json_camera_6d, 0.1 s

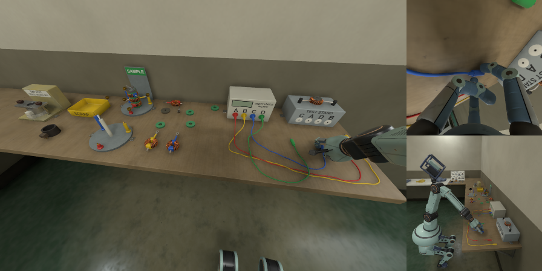R 511 63 575, 28 17 95, 35 -93 6, 30, tips 0 27 99, 18 10 146, -19 10 146. Base. Camera 1279, 0 -71 -70
{"arm": {"position": [0.511, 0.063, 0.575], "rotation": [-0.895, -0.314, 0.316, 0.350, -0.935, 0.063], "gripper": 0.030, "thumb": [0.000, 0.027, 0.099], "index": [0.018, 0.010, 0.146], "middle": [-0.019, 0.010, 0.146]}, "base": [0.000, 0.000, 0.000]}

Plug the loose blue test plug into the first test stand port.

{"arm": {"position": [0.510, 0.064, 0.572], "rotation": [-0.889, -0.322, 0.324, 0.359, -0.931, 0.060], "gripper": 0.031, "thumb": [0.000, 0.028, 0.101], "index": [0.019, 0.011, 0.146], "middle": [-0.018, 0.010, 0.146]}, "base": [0.000, 0.000, 0.000]}
